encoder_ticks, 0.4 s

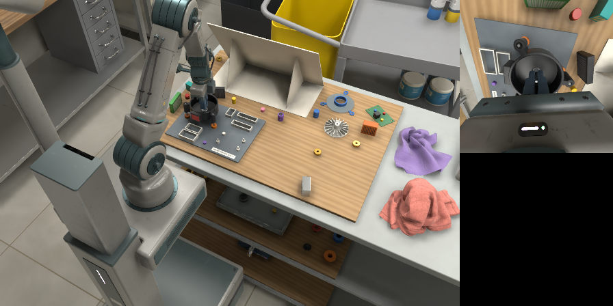R joints 8 30 19 123 -19 31 -77, 471 62 80, 0 0 -100, 98 22 0, 6. Torso joints 523. Base. Camera -474 -606 1180, 55 33 -77, 48 -88 -3
2135,2384,2267,3444,1836,2397,1170,6,523,0,0,2048

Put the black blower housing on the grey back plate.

2121,2410,2251,3446,1820,2368,1185,0,524,0,0,2048
